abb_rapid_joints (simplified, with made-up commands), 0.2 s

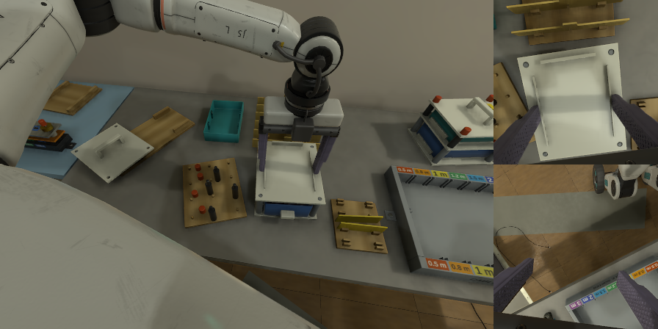R joints 139 88 -116 116 -78 109 -132, 329 -425 218, 0 0 -100, 30 95 0, 128. L joints 103 27 -109 98 -80 76 92, 459 104 91, 0 0 -100, 42 -91 0, 109. Torso joints 332. Base. Head 29 52. Camera 136 36 495, 54 30 -78, 48 -88 0
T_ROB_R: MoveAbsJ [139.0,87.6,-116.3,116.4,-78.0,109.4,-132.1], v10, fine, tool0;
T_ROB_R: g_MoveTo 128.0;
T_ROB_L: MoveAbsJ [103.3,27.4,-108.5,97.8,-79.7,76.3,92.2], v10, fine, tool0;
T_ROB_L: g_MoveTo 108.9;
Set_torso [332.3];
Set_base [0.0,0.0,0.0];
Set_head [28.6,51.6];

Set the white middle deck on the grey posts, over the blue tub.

T_ROB_L: MoveAbsJ [102.6,27.3,-108.9,97.8,-80.5,75.5,92.3], v50, fine, tool0;
T_ROB_L: g_MoveTo 101.0;
Set_base [-0.1,0.0,0.0];
